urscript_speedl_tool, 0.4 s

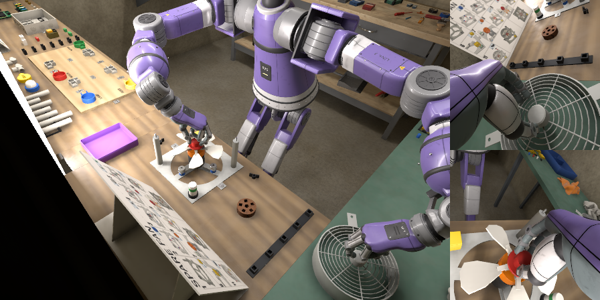R -69 610 670, 0 100 0, 100 0 0, 17, tips 11 31 123, 28 59 124, 6 67 125, -10 43 56. L 361 624 312, 0 100 0, 99 0 -10, 43, tips 15 -18 125, 23 -75 125, 6 -76 125, -10 -40 66. Base. Camera 727, 3 70 72, 100 -4 0

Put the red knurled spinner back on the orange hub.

speedl(in_tool([-0.002, -0.001, -0.001, 0.01, -0.01, 1.78]), a=5) # right
rq_move(239) # right
set_thumb([-0.005, -0.064, 0.033]) # right
set_index([0.005, 0.030, 0.015]) # right
set_middle([0.003, 0.032, 0.016]) # right
set_ring([0.000, 0.000, 0.000]) # right
speedl(in_tool([0.000, 0.000, 0.000, 0.00, 0.00, 0.00]), a=5) # left
rq_move(143) # left
set_thumb([0.000, 0.000, 0.000]) # left
set_index([0.000, 0.000, 0.000]) # left
set_middle([0.000, 0.000, 0.000]) # left
set_ring([0.000, 0.000, 0.000]) # left
set_base([0.000, 0.000, 0.000])
